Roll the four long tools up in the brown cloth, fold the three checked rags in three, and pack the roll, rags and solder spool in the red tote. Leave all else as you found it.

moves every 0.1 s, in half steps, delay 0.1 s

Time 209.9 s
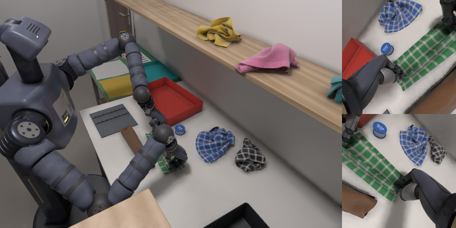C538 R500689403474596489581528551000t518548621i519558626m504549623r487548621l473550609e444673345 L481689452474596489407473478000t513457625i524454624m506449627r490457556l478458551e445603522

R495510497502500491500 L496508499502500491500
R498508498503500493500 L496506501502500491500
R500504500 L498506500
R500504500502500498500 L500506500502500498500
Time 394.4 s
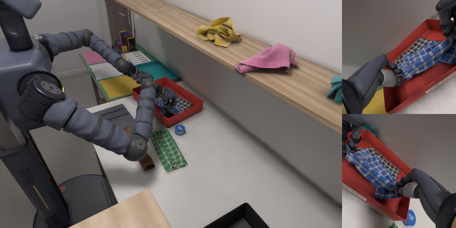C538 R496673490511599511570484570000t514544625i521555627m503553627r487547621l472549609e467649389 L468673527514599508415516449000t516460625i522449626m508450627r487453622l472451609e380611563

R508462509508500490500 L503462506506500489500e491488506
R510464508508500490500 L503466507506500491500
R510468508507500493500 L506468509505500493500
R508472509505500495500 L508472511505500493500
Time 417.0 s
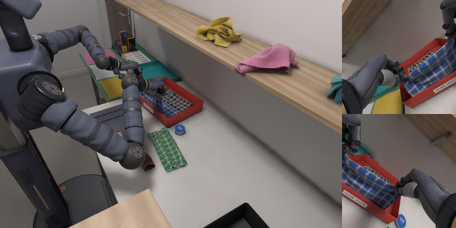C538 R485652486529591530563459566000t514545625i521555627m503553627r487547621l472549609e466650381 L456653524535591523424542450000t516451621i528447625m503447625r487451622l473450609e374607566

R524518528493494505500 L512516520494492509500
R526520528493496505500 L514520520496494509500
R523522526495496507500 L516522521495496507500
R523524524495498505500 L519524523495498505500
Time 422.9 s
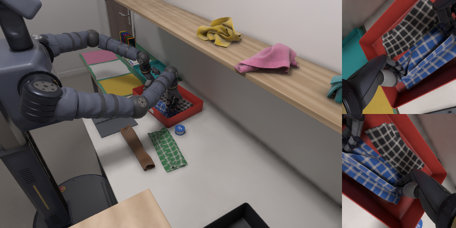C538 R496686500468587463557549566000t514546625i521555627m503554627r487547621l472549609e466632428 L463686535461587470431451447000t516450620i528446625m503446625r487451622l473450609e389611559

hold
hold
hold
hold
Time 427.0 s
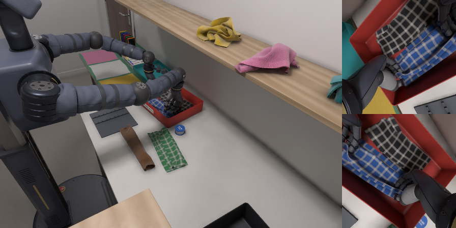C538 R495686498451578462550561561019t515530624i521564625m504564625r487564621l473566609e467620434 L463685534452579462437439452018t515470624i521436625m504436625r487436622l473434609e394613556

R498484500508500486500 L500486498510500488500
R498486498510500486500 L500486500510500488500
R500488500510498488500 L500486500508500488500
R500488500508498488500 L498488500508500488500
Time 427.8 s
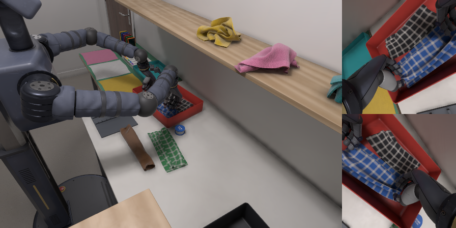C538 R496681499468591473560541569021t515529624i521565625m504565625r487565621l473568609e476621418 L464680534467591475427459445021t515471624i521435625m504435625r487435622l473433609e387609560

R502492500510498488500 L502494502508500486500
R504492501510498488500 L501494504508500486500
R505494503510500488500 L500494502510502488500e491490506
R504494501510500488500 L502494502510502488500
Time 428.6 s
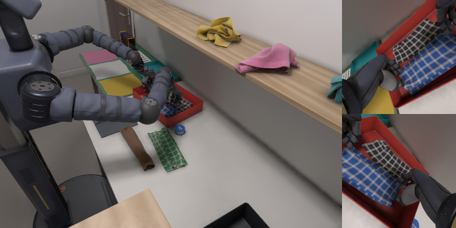C538 R499679500486598487565518574021t515529624i521565625m504565625r487565621l473568609e479622408 L466678535485598489421482442021t515471624i521435625m504435625r487435622l473433609e383607563

R504498501508500490500 L504498501508500490500
R504500501507500493500 L502498502507500493500
R504500501505500495500 L502500502503502493500
hold
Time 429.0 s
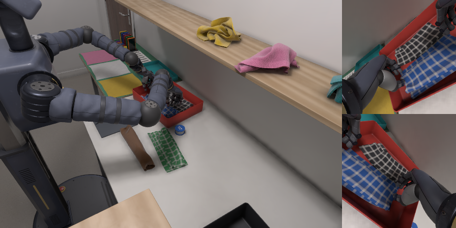C538 R500678501493600493565510575021t515529624i521565625m504565625r487565621l473568609e479622405 L467677536492600494420490441021t515471624i521435625m504435625r487435622l473433609e381608563

R500500500 L500500500
hold
hold
Re496512501
Re488534500
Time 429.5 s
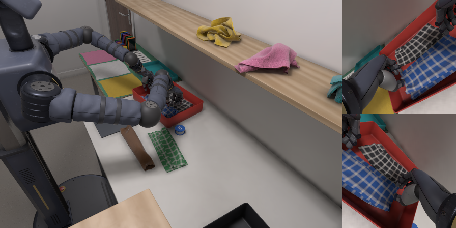C538 R501678501494600494565509575021t515529624i521565625m504565625r487565621l473568609e479622405 L467678536493600494419491441021t515471624i521435625m504435625r487435622l473433609e381608563

Re478552504
Re475556507
R500500500e473554509
Re470552512
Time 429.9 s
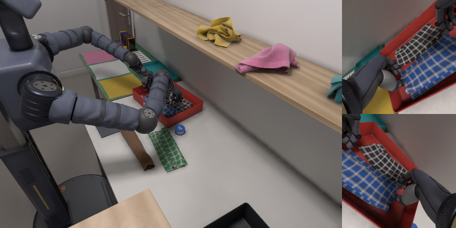C538 R501678501494600494565509575021t515529624i521565625m504565625r487565621l473568609e475632405 L467678536493600494419491441021t515471624i521435625m504435625r487435622l473433609e381608563

R500500500500498498500e466550516
Re463548519
Re461546522
Re460542526
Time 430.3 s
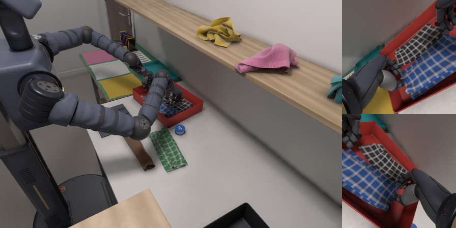C538 R501678501494600494565509576021t515529624i521565625m504565625r487565621l473568609e468643408 L467677536493600494419491441021t515471624i521435625m504435625r487435622l473433609e381608563

Re468530522
hold
hold
hold
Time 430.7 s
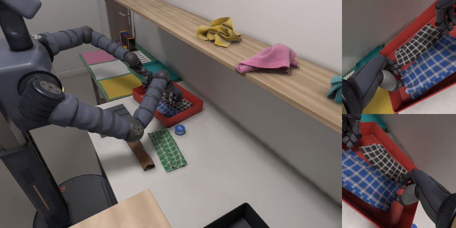C538 R501678501494600494565509576021t515529624i521565625m504565625r487565621l473568609e462650412 L467677536493600494419491441021t515471624i521435625m504435625r487435622l473433609e381608563

R500498498500502500500t500499500i500501500m500501500r500501500l500501500 L500498498502500500500t500501500i500499500m500499500r500499500l500499500
R499486492502504498500 L499488494504500497500
R499472484505504495500 L499474486503502495500
R499458474507506493500 L500458476507506493500
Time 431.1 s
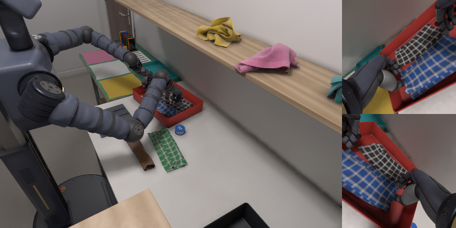C538 R501677500495600494566508575022t515528624i521565625m504566625r487566621l473568609e462650412 L467677536494600495419492441022t515472624i521435625m504434625r487434622l473432609e381607563

R497450462509508492500e511502461 L502452465508508490500
R498458443509510492500e509508441 L505462448508508488500
R499476427507512493500e503516430 L507478431506510491500
R501492418506510497500 L512492424503510495500e543500480
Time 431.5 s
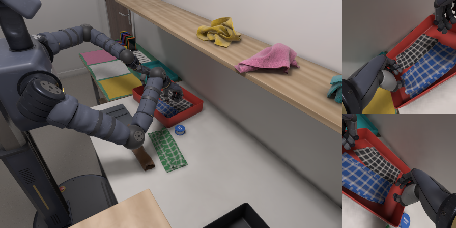C538 R500668492501600500570499571023t515528624i521566625m504566625r487566621l473568609e463651402 L467668528501600501416501445022t515472624i521434625m504434625r487434622l473432609e382605563

R500500414502508500500 L516498422502508498500e550502474
R500502414500506500500 L518500421500508500500e553504470
R498502415500506500500 L518502423500508500500e555504465
R498502415498506500500 L516502424500508500500
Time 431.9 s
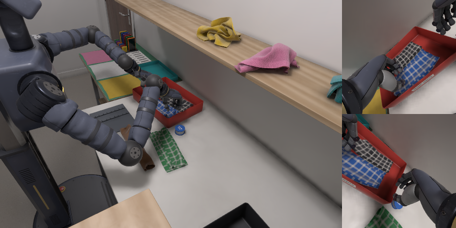C538 R501667473503600503575495566023t515528624i521566625m504566625r487566621l473568609e462655385 L471667511504600502413504452022t515472624i521434625m504434625r487434622l473432609e393606557

R500502414498506500500 L516500424500508500500
R501502416500506500500 L518500423500508500500
R501504416500506500500 L520502423500508498500e550504454
R500504414500506500500 L518502423500506498500
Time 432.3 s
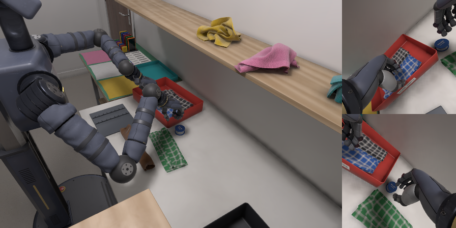C538 R501667454504600503578495562023t515528624i521566625m504566625r487566621l472568609e458655368 L475667494504600502410504457022t515472624i521434625m504434625r487434622l473432609e404607549

R500504414500506500500 L518502423500508500500
R501504416500506500500 L516502422500508500500
R501506416500506500500 L514504422500508500500
R501512416498506502500 L515512426500508500500e536508444
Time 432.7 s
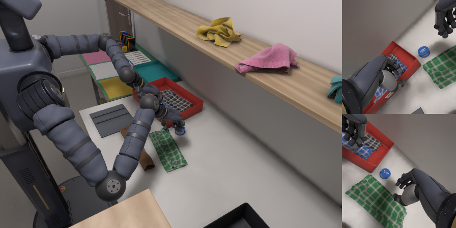C538 R501668435504600503581495558023t515528624i521566625m504566625r487566621l472568609e452652350 L479668477504600502408505462022t515472624i521434625m504434625r487434622l473432609e415609537

R501518418496508503500 L513524430498508502500e532510445
R503530428496508503500 L511536439499508504500
R503540440497506505500 L507544452499506504500
R501538453499506504500 L507542462498504502500
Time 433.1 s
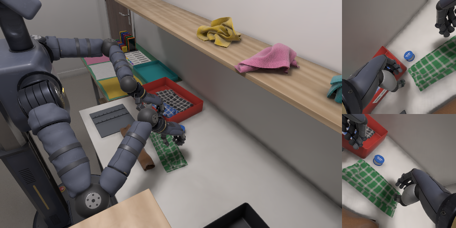C538 R501672418503600502584497554023t515528624i521566625m504566625r487566621l473568609e444645334 L482673461502600502405503468022t515472624i521434625m504434625r487434622l473432609e422612525

R500534465498504502500 L504536469498504502500
R501526473498504502500 L504526477
R502518479 L501518486498502500500e500520488
R500510490 L501508494e497514496
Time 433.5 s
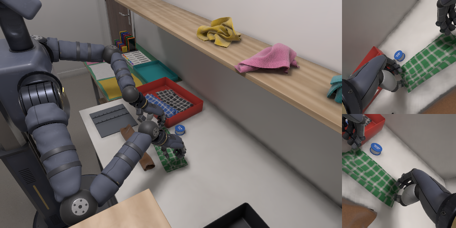C538 R501680409500600501586500551023t515528624i521566625m504566625r487566621l473568609e438642328 L483681454500600501404500470022t515472624i521434625m504434625r487434622l473432609e424617518

R500502498498500500500 Le500504498
L500500500
hold
R498502502r500499500l500498500 Lt500501500i500499500m500499500r500498499l500499500
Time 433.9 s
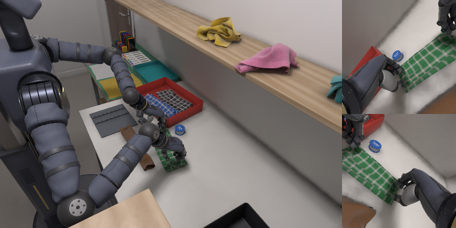C538 R501681407500600500586500551023t515528624i521566625m504566625r487566621l473568609e437642327 L483682453500600500404500471022t515472624i521434625m504434625r487434622l473432609e424619518

R498510502t501505499i499498500m500499500 L500508500e496514499
R498518502t500502500m500498500 L500518500e491528498
R499526504500502500500t501506499i500497500 L500526502t500501500e489536496
R499532504t501512497i500494498m500497499 L502530502e491530496
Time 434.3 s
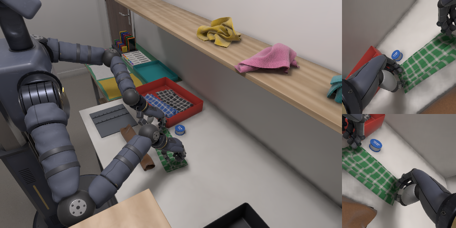C538 R501683408500600500586500551019t515530624i521564625m504565625r487565621l472567609e437643328 L483684453500600500404500471024t515472624i521434625m504433625r487432621l473431609e423622518

R499530504500502500500t500498500i500501500m500499500 L502530502
R499526504m500501500 L500526500500502500500
R498520502t499492502 L500520500
R498514502m500501500 L500514500e493518497
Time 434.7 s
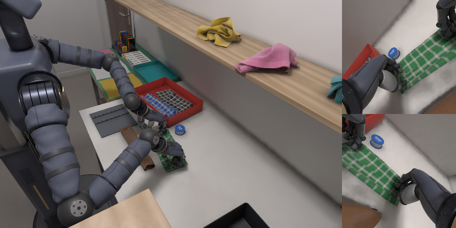C538 R501690409500600500587500549016t515533623i521563625m504563625r487565621l472567609e435646330 L483690453500600500404500472025t515473624i521433625m504433625r487432621l473431609e421627517

R498508502 L500508500e494516499
hold
hold
hold
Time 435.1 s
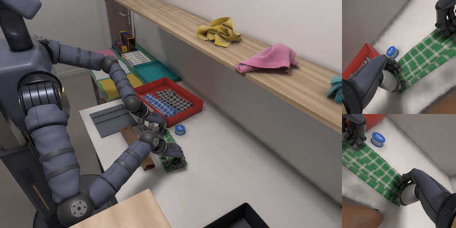C538 R501692409500600500587500549020t515529624i521564625m504564625r487565621l472567609e435647330 L484692453500600500404500472025t515473624i521433625m504433625r487432621l473431609e420630516

R500500500
R500502500 L500500500
R500504500 L500502500
R500504500
R500504500
L500502500
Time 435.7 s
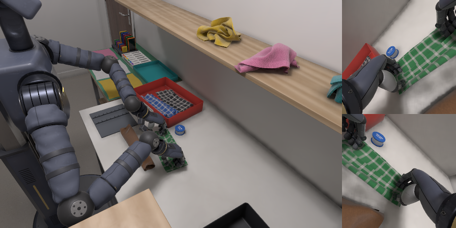C538 R501693409500600500587500549020t515529624i521564625m504564625r487565621l472567609e435648330 L484692453500600500404500472025t515473624i521433625m504433625r487432621l473431609e420630516

hold
hold
Rm500500501
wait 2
Rt500505500i500496500m500495500r500495500l500494500 Lt500496500i500504500m500505500r500504500l500505500
R498502500 L500502500
R498504500t500505500i500496500m500495500r500495500l500494500 L500504500t500496500i500505500m500505500r500504500l500505500
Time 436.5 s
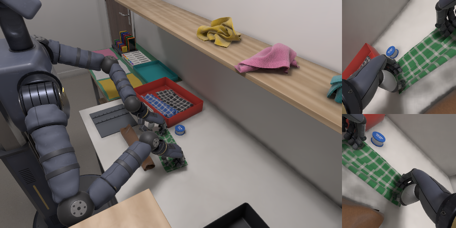C538 R501693409500600500587500549019t515530624i521564625m504563625r487564622l472565609e435648330 L484693453500600500404500472023t515473624i521434625m504434625r487433621l472432609e420630516

Rt500504500i500495500m500495500r500495500l500494500 Lt500496500i500505500m500505500r500504500l500506500
Rt500504500m500496500r500495500l500494500 Li500504500m500505500r500504500l500505500
Rt500504500i500495500m500496500r500495500l500494500 L498504500t500496500i500505500m500505500r500504500l500506500
Rt500505500i500495500m500496500r500495500l500494500 Lt500496500i500505500m500505500r500504500l500506500
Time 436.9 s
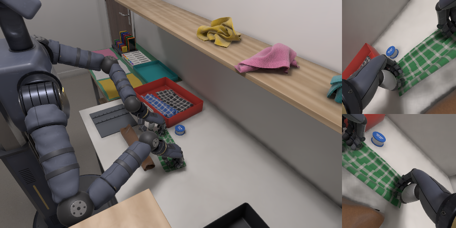C538 R501693409500600500587500549007t515535625i521558625m504556625r487557622l472557610e434648330 L484693453500600500404500472012t515468624i521441625m504441625r487438621l472440609e420630516

R500504500t500505500i500495500m500496500r500495500l500494500 Lt500496500i500505500m500505500r500504500l500506500
Rt500506500i500494500m500495501r500495500 Lt500496500i500505500m500505500r500504500l500506500
Rt500507499i500494499m500495500r500495500 L500504500t500496500i500505500m500505500r500504500l500506500
R500504498t500508499i500493498m500494500r500496500 L500506500t500495500i500505500m500505500r500504500
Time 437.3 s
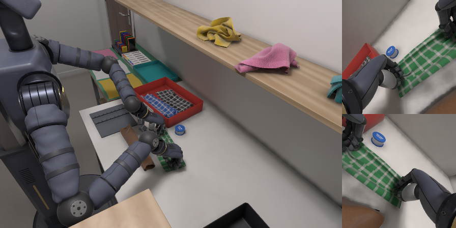C538 R501693409500600500587500549000t515538625i521554626m504553626r487551622l472550610e434648330 L484693453500600500404500472003t515464625i521446626m504446625r487443621l472447610e420630516

Rt500508498i500495498m500498499 Lt500494500i500506499m500505500r500504500
Rt501520492i499488495m501495497 Lt500492499i500506498m500505499r500505500
Rt503533484i498481492m501492495 L498504500t500492499i500502499m500501499r500505500
Rt504539479i497477490m501489494 Lt501483494i499508497m501504498r501505500
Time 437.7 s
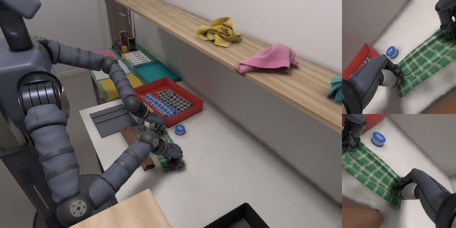C538 R501693409500600500587500549000t515539626i521553626m504551626r487547622l472549610e434648330 L484693453500600500404500472000t515463626i521450626m504451626r487448621l472451610e420630516

Lt503470487i498515493m501507496
Lt505460479i497521490m501511495
Rt505537480 Lm501510495
hold
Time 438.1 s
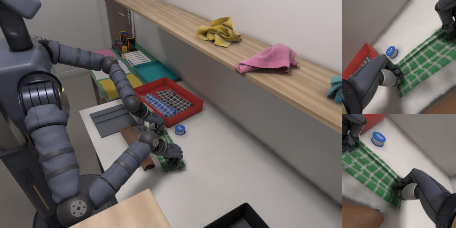C538 R501693409500600500587500549000t515541625i522551626m502550625r487547622l472549610e434648330 L483693453500600500404500472000t514463626i520450625m504453625r488453621l472451610e420630516

hold
L500506502
hold
L500504502
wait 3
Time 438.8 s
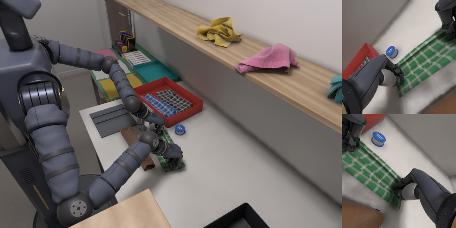C538 R501693409500600500587500549000t515541625i522551626m502550625r487547622l472549610e434648330 L484693453500600500404500472000t514460625i522450626m503453625r488453621l472451610e420630516

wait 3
L500506502
hold
hold
R502494500 L500498502
R502486500 L502488502
R504478501 L504478501
R505472503 L502474502
R502470502502502498500 L503472504502500498500
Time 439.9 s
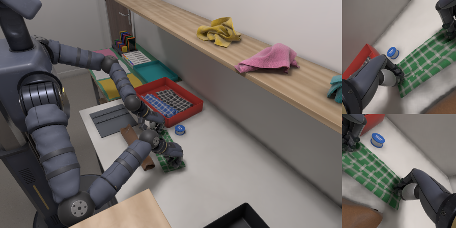C538 R501690409500600500587501549000t515541625i522551626m502550625r487547622l472549610e435647330 L484690453500600500404500472000t514459625i522449626m503453625r488453621l472451610e420629516

R504470501501502496500 L503472504
R504474501501500496500 L504474501502500498500
R503478504 L504476501501500496500
R502484502502500498500 L504482501
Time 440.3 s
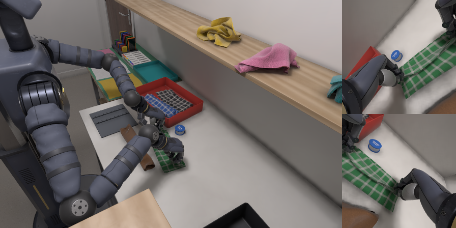C538 R502684410502600501587498549000t515541625i522551626m502550625r487547622l472549610e437645330 L485685454501600501404502472000t514459625i522449626m503453625r488453621l472451609e421627517

R502488502 L502488502
R500494502
L500498500i496523489
R500498500
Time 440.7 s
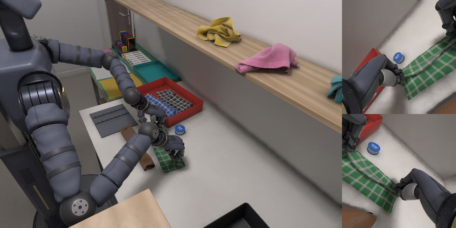C538 R503681410503600501587497549000t515541625i522551626m502550625r487547622l472549610e437645329 L485682454503600501404503472000t514458624i522449626m503453625r488453621l472451609e421626518

hold
R500500500
hold
Lt505465481
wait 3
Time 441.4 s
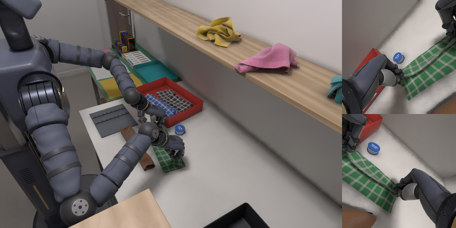C538 R503681410503600501587497549000t515541625i522551626m502550625r487547622l472549610e437644329 L485682454503600501404503472000t514457624i523448626m503453625r488453621l472451610e421626518

hold
hold
hold
hold
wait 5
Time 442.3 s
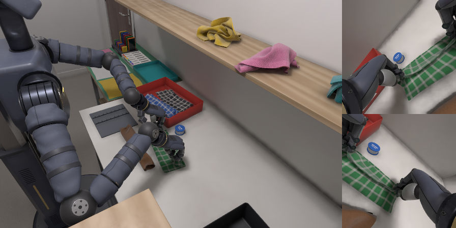C538 R503681410503600501587497549000t515541625i522551626m502550625r487547622l472549610e437645329 L485682454503600501404503472000t514457624i523448626m503452625r488453621l472451610e421626518

hold
hold
hold
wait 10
R502488500 L500488502500500498500e503488504
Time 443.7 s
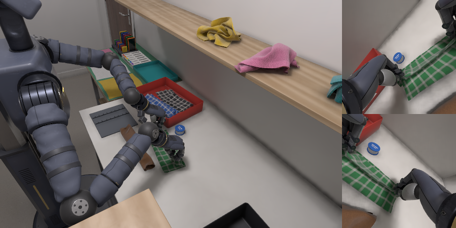C538 R503681410503600501587497549000t515541625i522551626m502550625r487547622l472549610e437645329 L485682454503600501404503472000t513455623i522449626m502450626r488453621l472451610e421626518

R504474501502500498500 L503474504501500496500
R507458503503500495500 L505460505501500496500
R507448503503500493500 L507450505501500494500
R509438502503500493500 L507440505502500491500
